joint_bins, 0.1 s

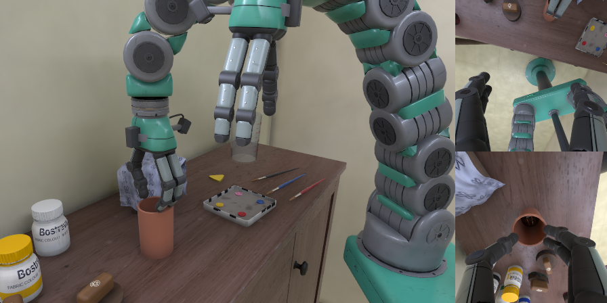R joints -14 8 4 19 -7 27 -128, 586 -127 1035, 0 0 -100, -76 65 0, 40, tips 0 -29 145, 12 28 147, -12 28 147. L joints -26 3 -1 16 1 36 93, 436 12 1218, 0 0 -100, -40 -92 0, 126, tips 0 75 145, 12 -74 147, -12 -74 147. Camera 488 391 1302, -5 -94 -33, -100 4 4

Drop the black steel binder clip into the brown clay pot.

128 128 128 127 128 129 128 81 128 128 128 128 128 128 128 128 128 128 128 128 128 128 128 128 255 128 128 128 128 128 128 128 128 128
